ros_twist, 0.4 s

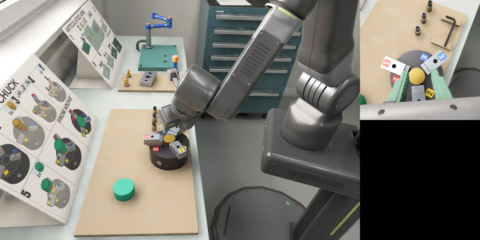R 447 169 135, 34 -35 -87, -66 -75 4, 37. Base. Camera 275 678 602, 22 -74 -64, -95 -31 4

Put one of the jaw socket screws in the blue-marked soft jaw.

twist: {linear: {x: 0.155, y: -0.156, z: -0.029}, angular: {x: 0.53, y: 0.59, z: -0.05}}
gripper: {position: 0.037}
cmd_vel: {linear: {x: 0.000, y: 0.000}, angular: {z: 0.000}}
